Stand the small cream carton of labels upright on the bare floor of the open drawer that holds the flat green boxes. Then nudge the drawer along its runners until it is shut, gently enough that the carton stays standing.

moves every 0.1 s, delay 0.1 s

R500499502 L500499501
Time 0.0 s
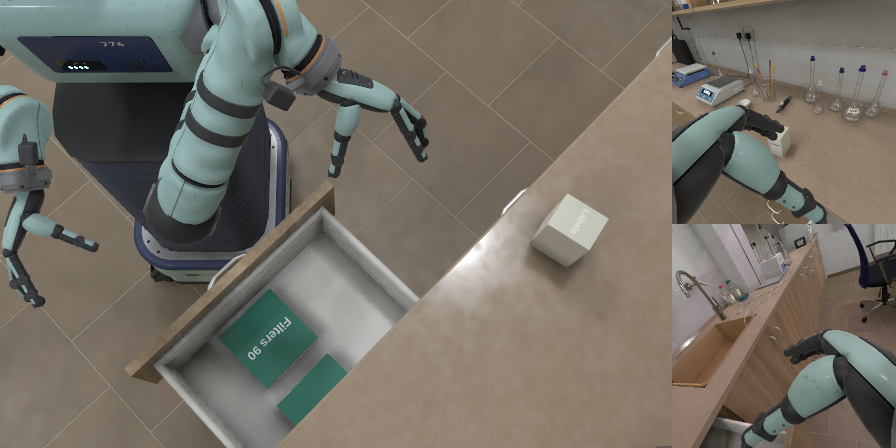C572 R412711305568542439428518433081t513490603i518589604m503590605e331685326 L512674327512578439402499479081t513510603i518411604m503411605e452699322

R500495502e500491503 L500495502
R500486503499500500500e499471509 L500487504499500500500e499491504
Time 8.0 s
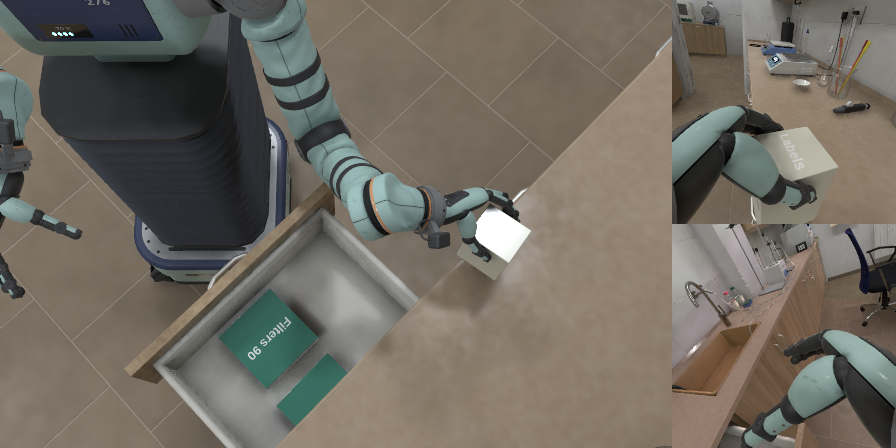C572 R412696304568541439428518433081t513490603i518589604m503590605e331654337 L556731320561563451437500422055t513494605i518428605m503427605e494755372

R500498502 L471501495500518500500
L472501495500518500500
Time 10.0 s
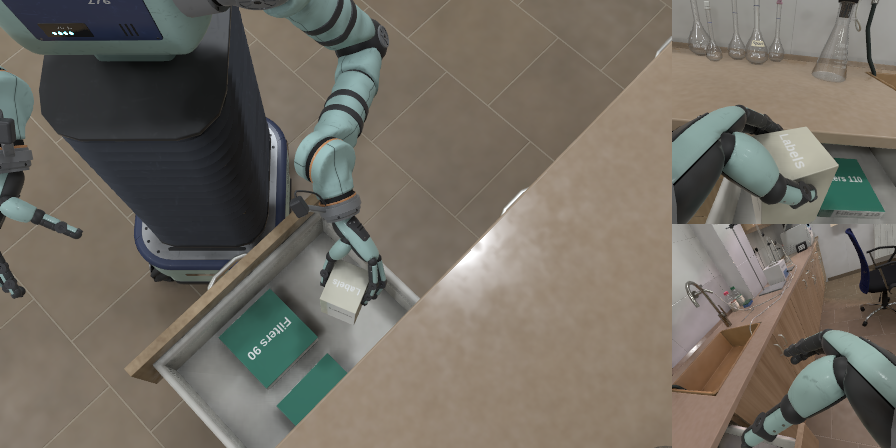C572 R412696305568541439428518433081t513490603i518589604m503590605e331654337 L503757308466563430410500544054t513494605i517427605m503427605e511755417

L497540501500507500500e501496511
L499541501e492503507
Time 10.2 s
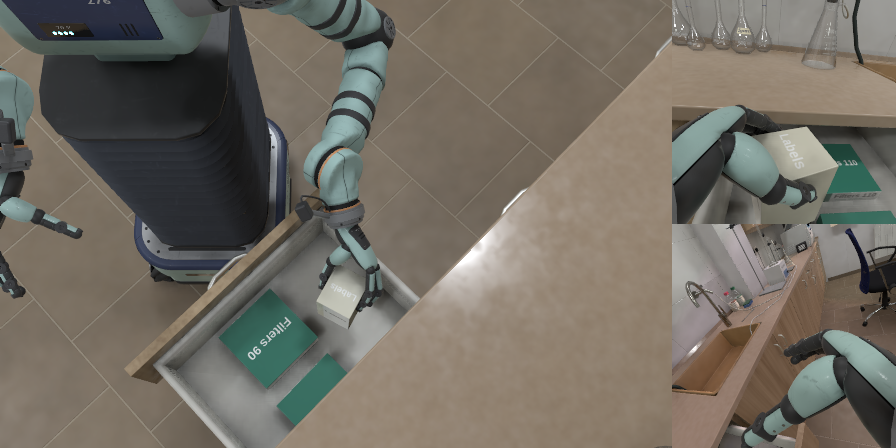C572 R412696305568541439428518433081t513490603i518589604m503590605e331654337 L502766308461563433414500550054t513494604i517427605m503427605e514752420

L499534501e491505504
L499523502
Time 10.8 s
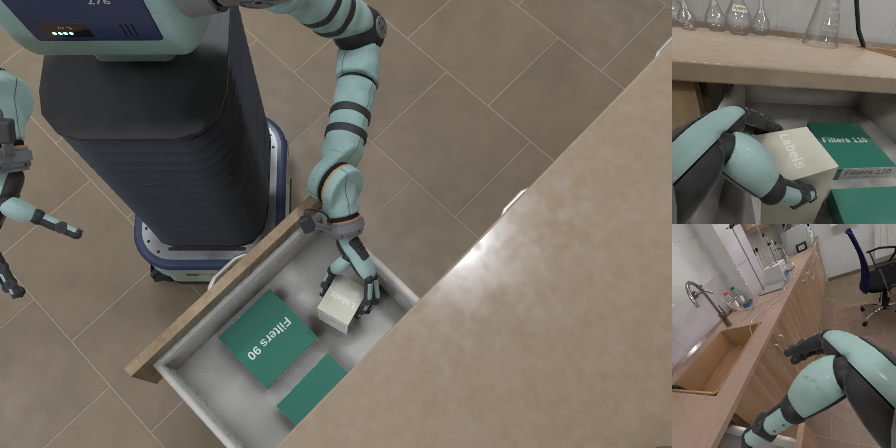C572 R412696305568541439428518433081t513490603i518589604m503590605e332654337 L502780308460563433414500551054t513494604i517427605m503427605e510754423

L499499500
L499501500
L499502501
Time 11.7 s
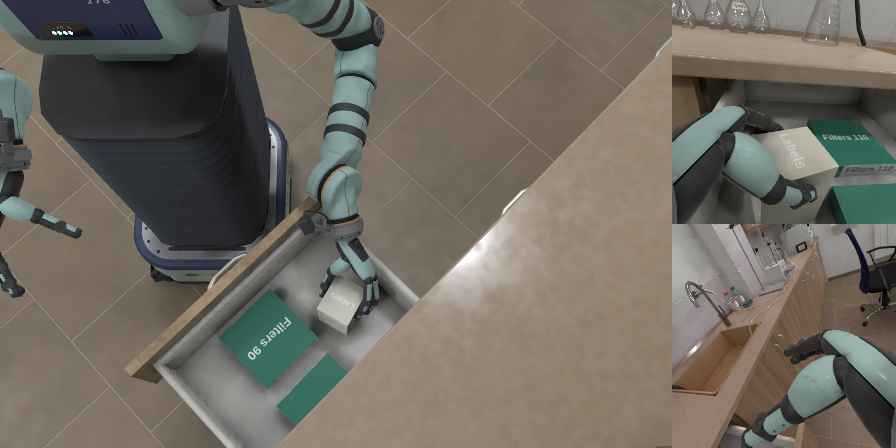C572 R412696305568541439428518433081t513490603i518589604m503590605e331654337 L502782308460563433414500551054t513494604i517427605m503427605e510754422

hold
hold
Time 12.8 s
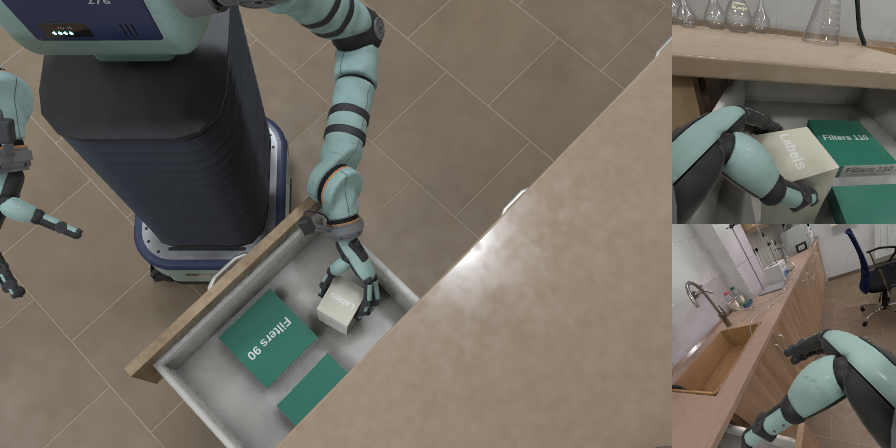C572 R412696305568541439428518433081t513490603i518589604m503590605e331654337 L502782308460563433414500551059t513497604i518425605m503425605e510754422

Lt500506500i500494500
hold
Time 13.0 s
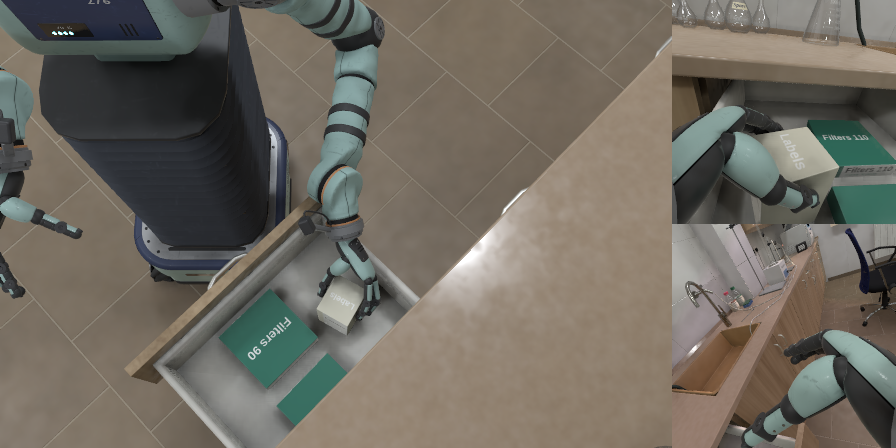C572 R412696305568541439428518433081t513490603i518589604m503590605e331654337 L502782308460563433414500551065t513500604i518422606m503422605e510754422

Lm500499500
L499491501t500505499i500494499m500494500
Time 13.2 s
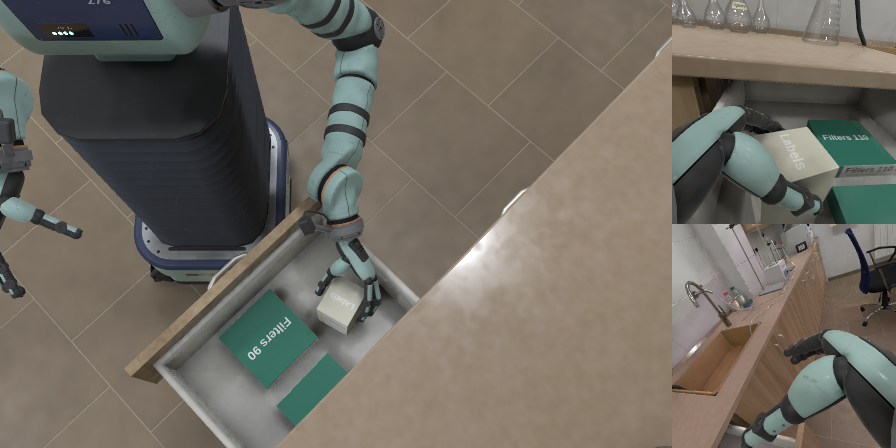C572 R412696305568541439428518433081t513490603i518589604m503590605e331654337 L502782308460563433414500551072t513503604i518419606m503419605e510754422

L497479500t500507499i500492499m500492500
L491469495
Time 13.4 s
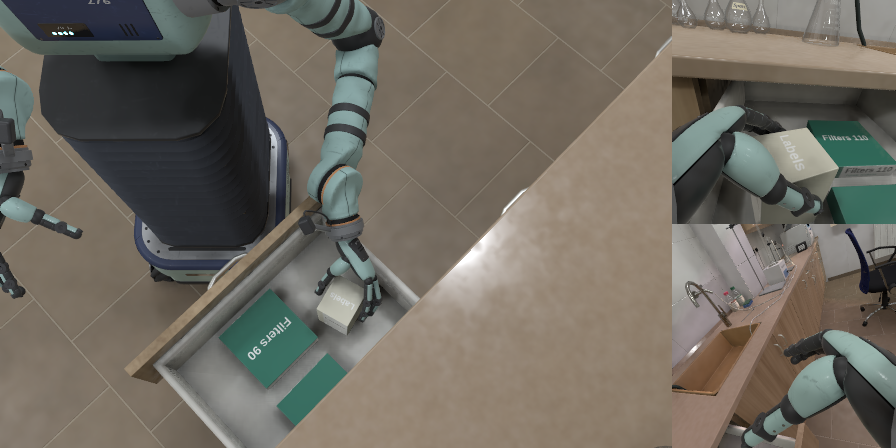C572 R412696305568541439428518433081t513490603i518589604m503590605e331654337 L502780308460563433414500551074t513504604i518417605m503417605e510754422

L483463490e500504481
L473466484e493508472
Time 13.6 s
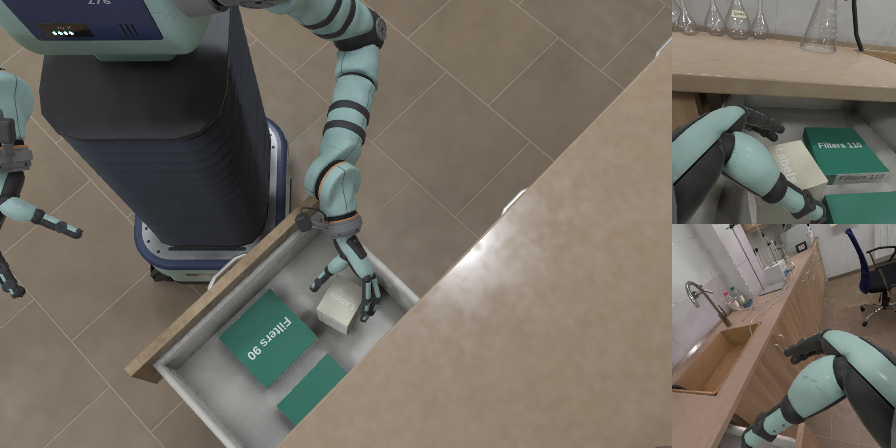C572 R412696305568541439428518433081t513490603i518589604m503590605e332654337 L500774307460563433414500551081t513510603i518411604m503412605e510755421

L464474478500501500500
L459481476500502500500
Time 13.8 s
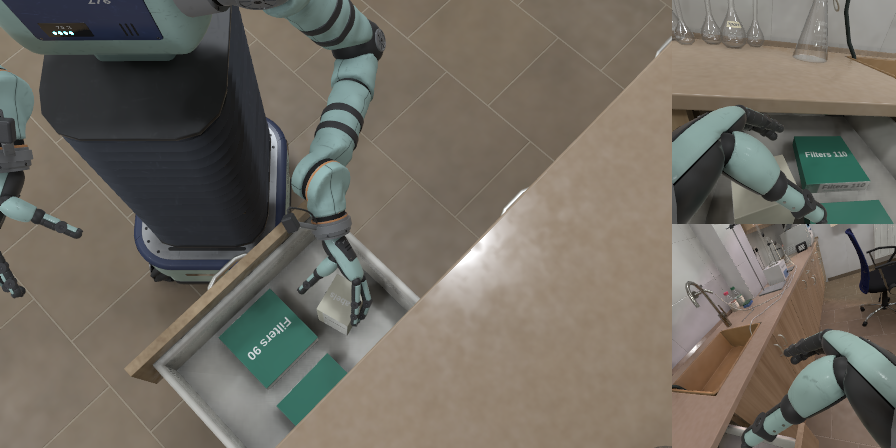C572 R412696305568541439428518433081t513490603i518589604m503590605e332654337 L495767303460563433414500551081t513510603i518411604m503411605e509756415

L456486478500503500500
L454489485500504500500e476509472
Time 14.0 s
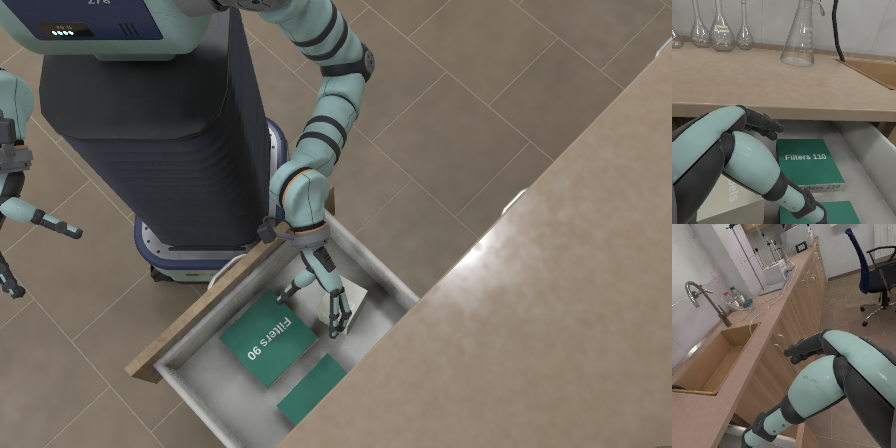C572 R412696305568541439428518433081t513490603i518589604m503590605e332654337 L486763298459563434415500552081t513510603i518411604m503411605e503759407

L452490495500505500500e476507481
L451492507500504500500e474507492
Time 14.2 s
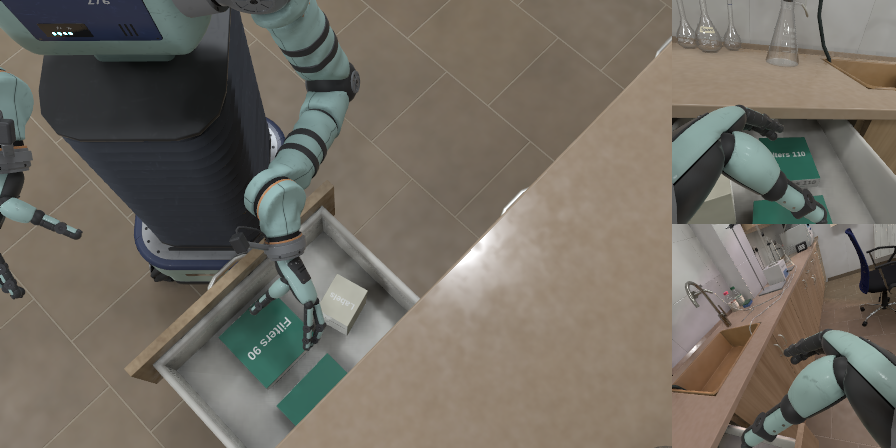C572 R412696304568541439428518433081t513490603i518589604m503590605e332654337 L476761294458564435416500554081t513510603i518411604m503411605e498761401

L452495517500504500500
L455497523500504500500e484504506
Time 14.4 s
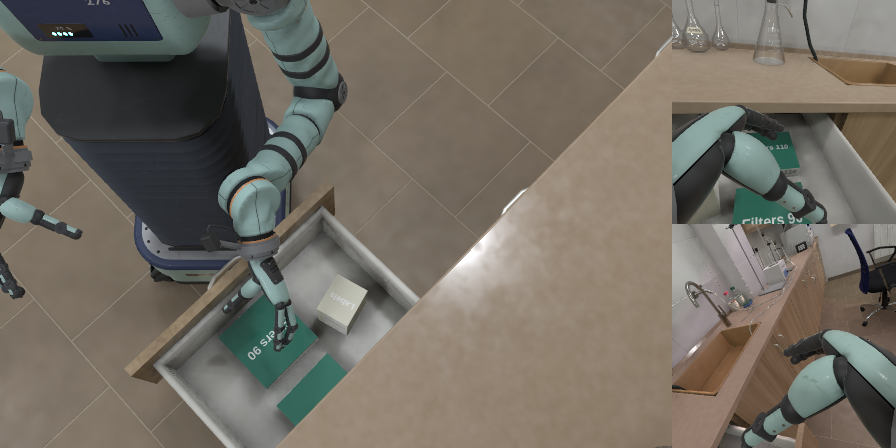C572 R412696304568541439428518433081t513490603i518589604m503590605e332654337 L465759295456564437418500557081t513510603i518411604m503411605e492763399

L456497526500504500500e491502506
L456498526500505500500e494501504
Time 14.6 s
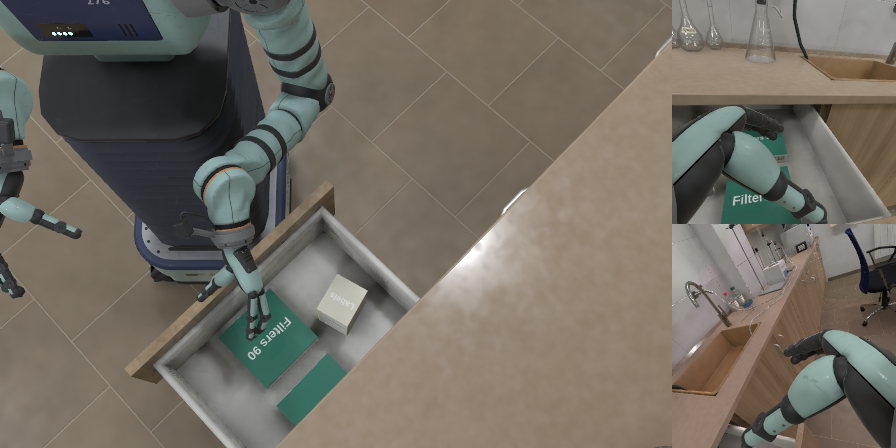C572 R412696305568541439428518433081t513490603i518589604m503590605e332654337 L455758300454564438419500559081t513510603i518411604m503411605e487764401

L456499526500505500500e489502505
L457501526500504500500
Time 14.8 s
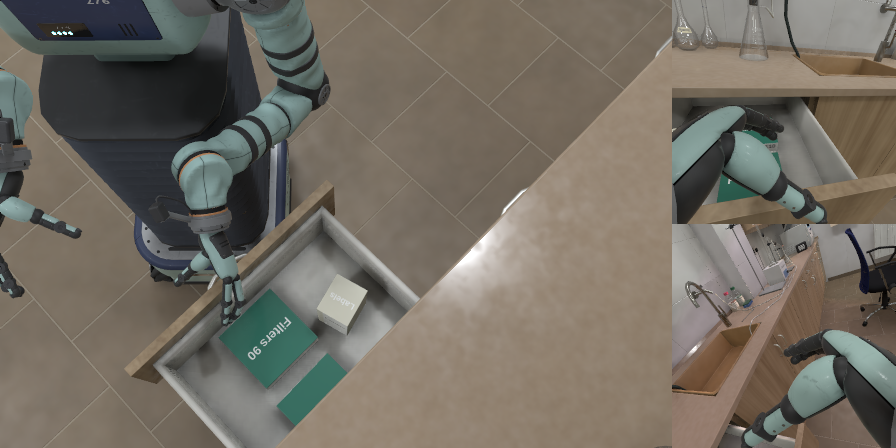C572 R412696305568541439428518433081t513490603i518589604m503590605e332654337 L445758306453564439421500562081t513510603i518411604m503411605e486764402

L457504526501504500500
L463515522501505500500
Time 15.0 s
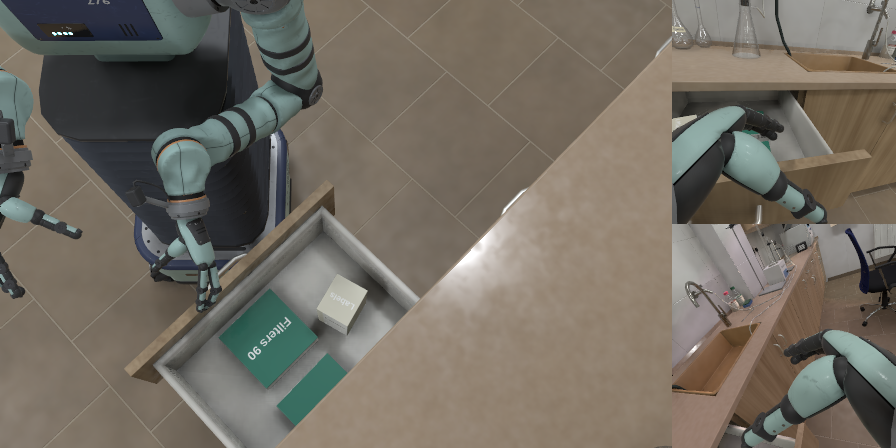C572 R412696305568541439428518433081t513490603i518589604m503590605e332654337 L436758312451564440423501564081t513510603i518411604m503411605e481765404

L473530516500505501500e505499508
L486541509500504500500e515499504
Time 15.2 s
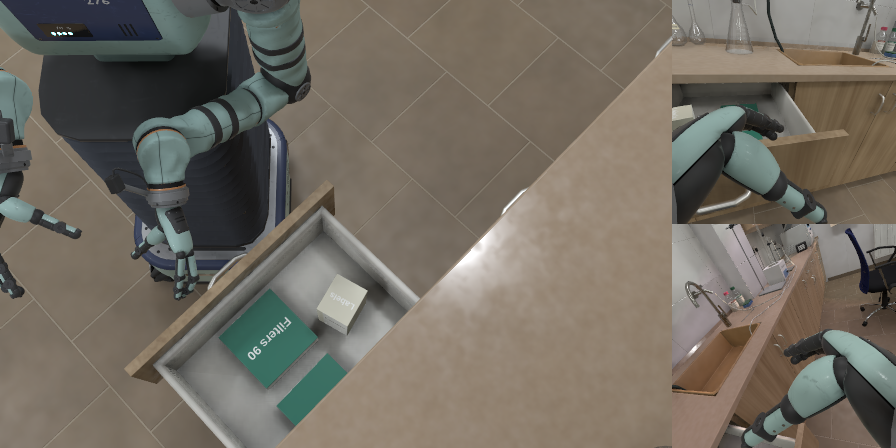C572 R411696305568541439428518433081t513490603i518589604m503590605e332654337 L427761317450564442425501566081t513510603i518411604m503411605e478766407

L497545502e517498500
L502540498e515498498
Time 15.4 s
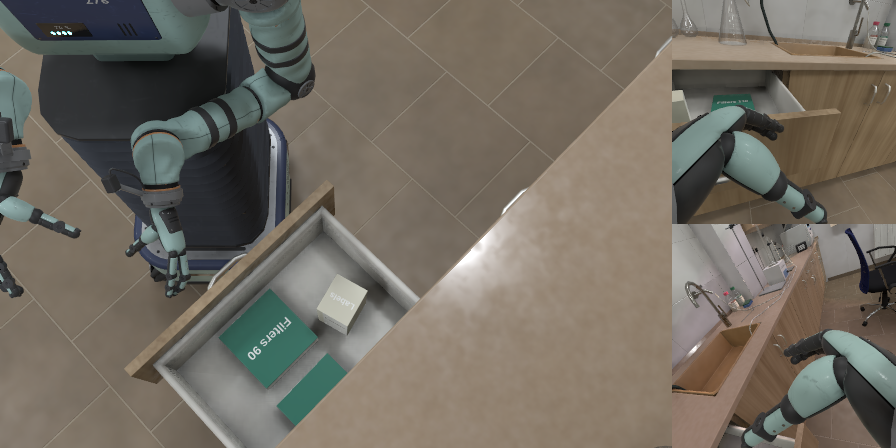C572 R411696305568541439428518433081t513490603i518589604m503590605e331654337 L423771319448564444427501568081t513510603i518411604m503411605e481765408

L503530499501501501500
L502518500
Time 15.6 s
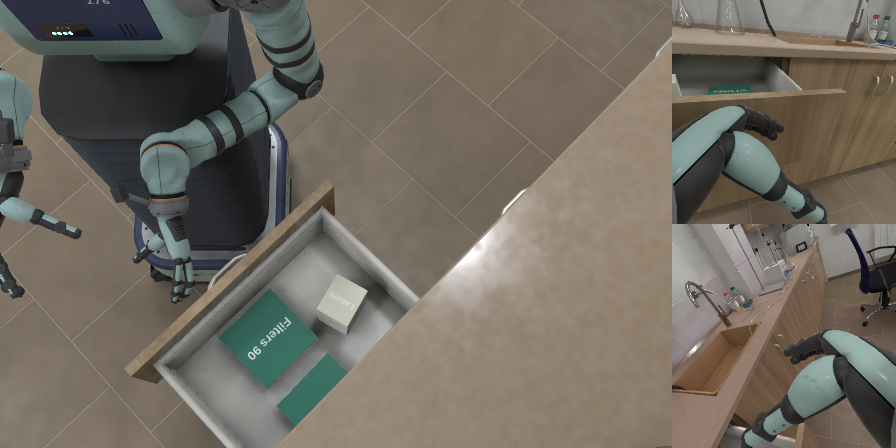C572 R412696305568541439428518433081t513490603i518589604m503590605e331654337 L423780318448564444427501569081t513510603i518411604m503411605e484765408

hold
hold
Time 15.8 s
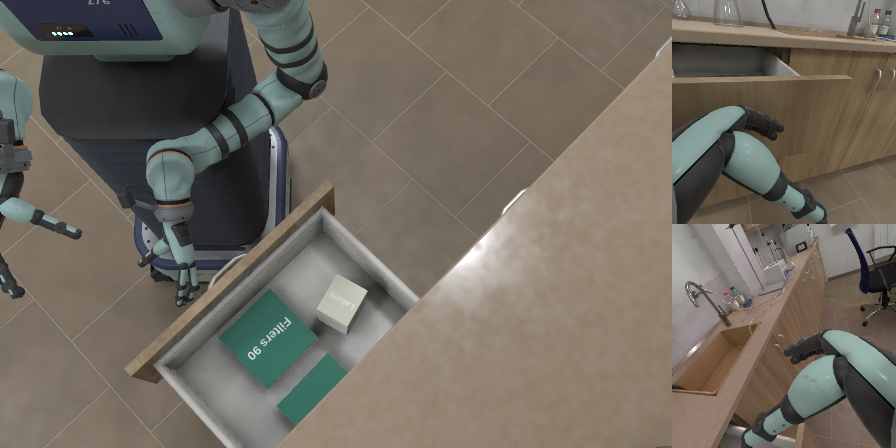C572 R412696305568541439428518433081t513490603i518589604m503590605e332654337 L424785318447564445428500569081t513510603i518411604m503411605e485765408

hold
hold
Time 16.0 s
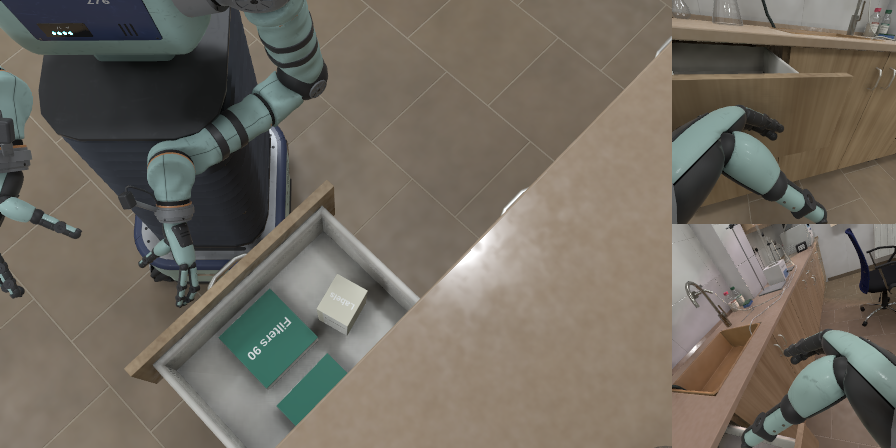C572 R412696305568541439428518433081t513490603i518589604m503590605e332654337 L424785318447564445428500569081t513510603i518411604m503411605e485765408

hold
L500499501
L501499501
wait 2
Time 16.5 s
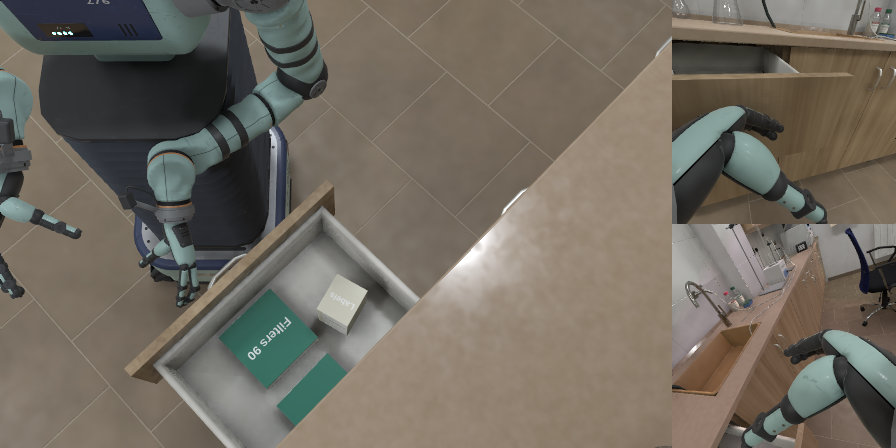C572 R412696305568541439428518433081t513490603i518589604m503590605e332654337 L424785318447564445428500569081t513510603i518411604m503411605e485765408

L501499500
L504499495499499500500
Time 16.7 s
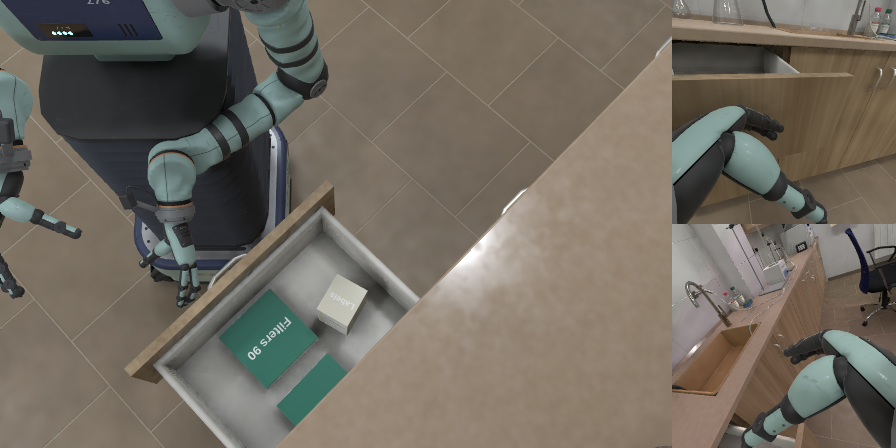C572 R412696305568541439428518433081t513490603i518589604m503590605e332654337 L424785318447564445428500569081t513510603i518411604m503411605e485765408

L508499490499497500500
L513499486500495500500
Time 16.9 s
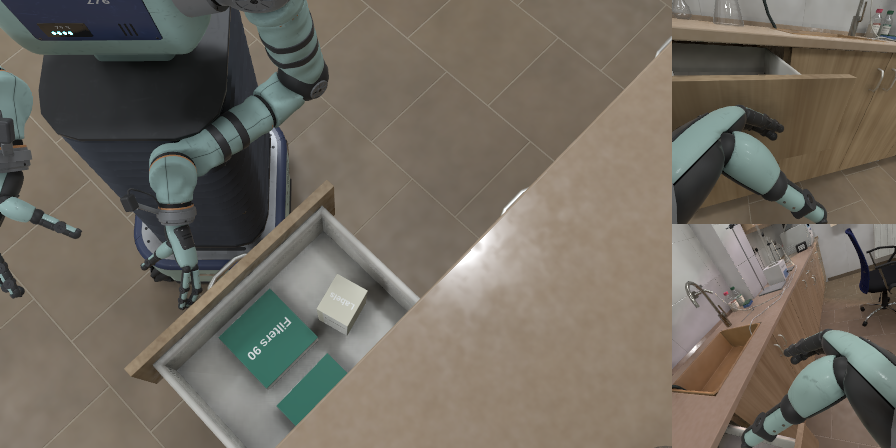C572 R412696305568541439428518433081t513490603i518589604m503590605e332654337 L425785316448564444427500568081t513510603i518411604m503411605e486765407

L516498483500494500500
L518498480499494500500e501500487
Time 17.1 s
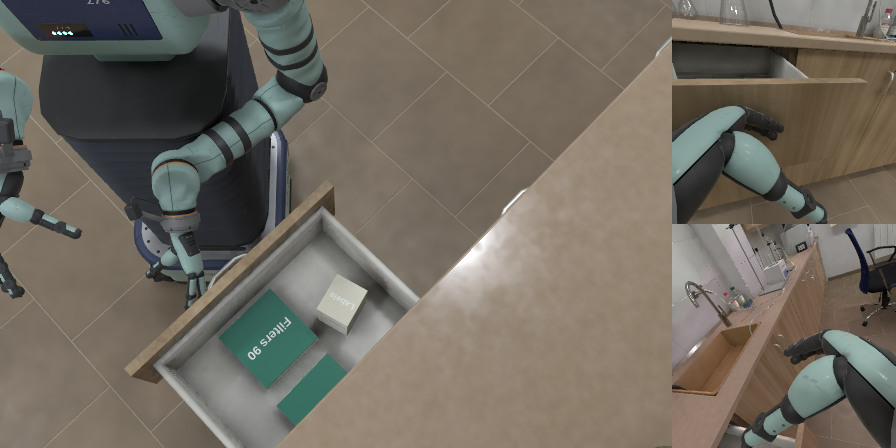C572 R412696305568541439428518433081t513490603i518589604m503590605e332654337 L428785313450564442424500565081t513510603i518411604m503414606e485765406

L522499475499493500500m500495499e503499484
L524499473499492500500m501494499e501499484
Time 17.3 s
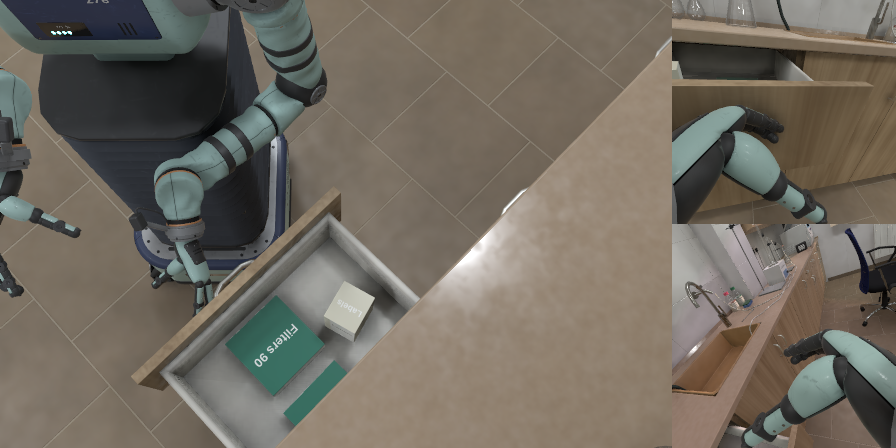C572 R411696305568541439428518433081t513490603i518589604m503590605e332654337 L432785308452564439421500562081t513510603i518411604m503415606e485765404

L525498472499492500500m501493499
L525498473499492500500m501493499
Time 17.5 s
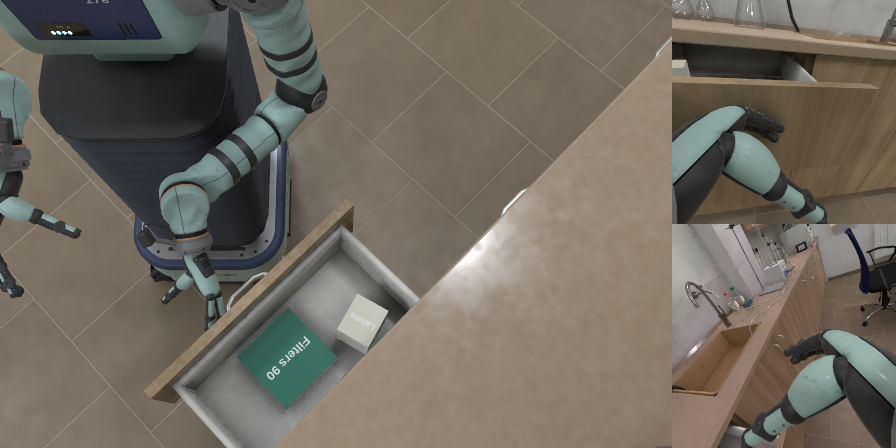C572 R412696305568541439428518433081t513490603i518589604m503590605e331654337 L437785302456563436418500557081t513510603i518412604m503414606e485764400

L524498474499492500500m501492498
L524498474499492500500
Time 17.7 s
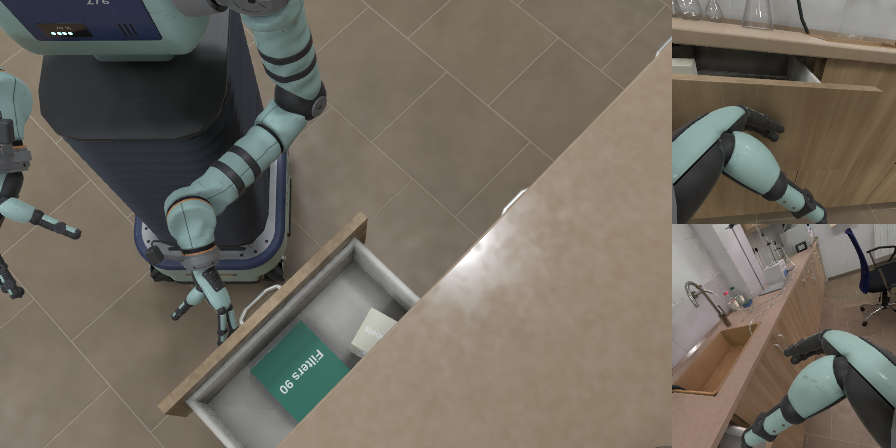C572 R412696304568541439428518433081t513490603i518589604m503590605e331654337 L443785295460563433414500552081t513510603i518412604m504413606e485764397

L524498474498492500500m500493498e501497480
L524498474498492500500e502496479
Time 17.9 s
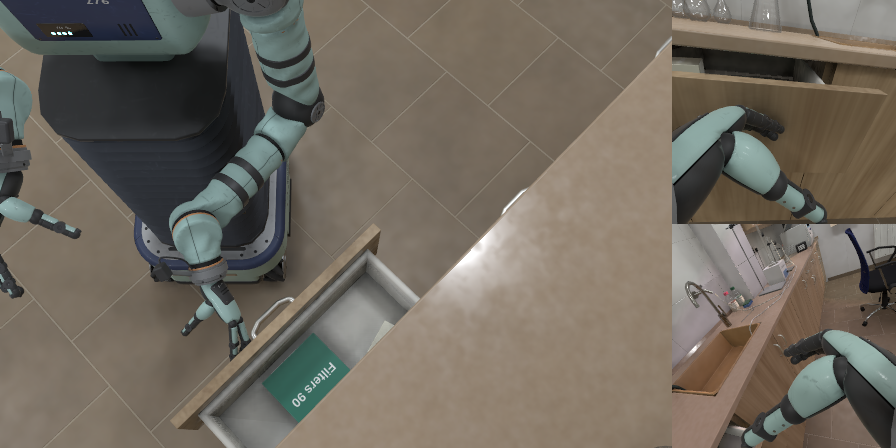C572 R411696305568541439428518433081t513490603i518589604m503590605e332654337 L448785289463562431412500547081t513510603i518412605m504411606e484764394

L525498474499492500500i500498499e500496479
L524498474499492500500e498495479
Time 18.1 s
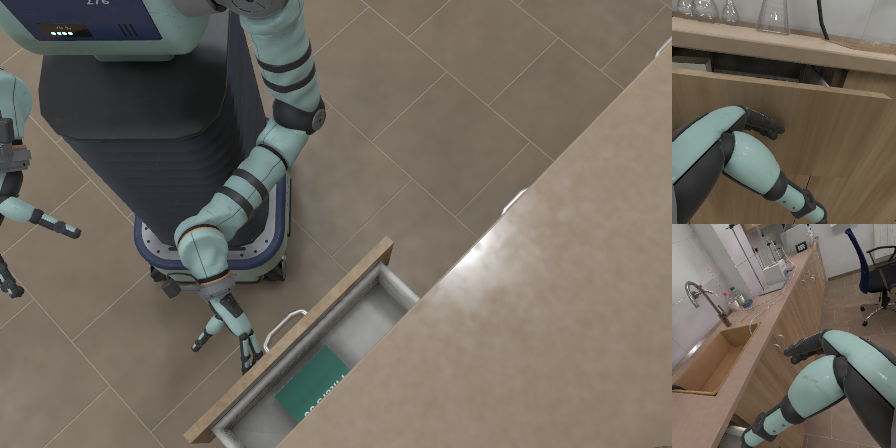C572 R412696305568541439428518433081t513490603i518589604m503590605e332654337 L453785283467561428409500541081t513510603i517412605m504410605e484763389

L524498474499492500500i501497499
L524498474499492500500
